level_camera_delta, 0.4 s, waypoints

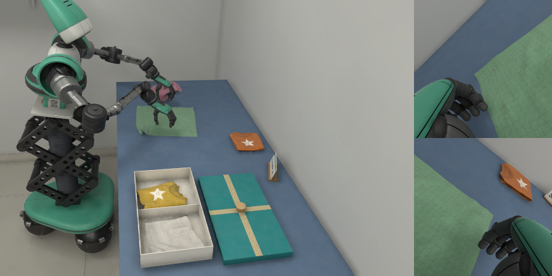R -157 923 1634, 0 100 0, 100 0 6, 52, tips 15 13 124, 21 80 125, 4 80 125, -13 81 122, -27 83 110. L -182 926 1928, 0 100 0, -100 0 -7, 52, tips 15 -13 124, 21 -80 125, 4 -80 125, -12 -80 122, -28 -83 109. Base. Camera 990, 4 52 85, 100 -7 0

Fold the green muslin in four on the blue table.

R500552500500500501501t500500500i500500500m500500500r500500500l500500500 L502550497500501499501t500500500i500500500m500500500r500500500l500500500 B500500500
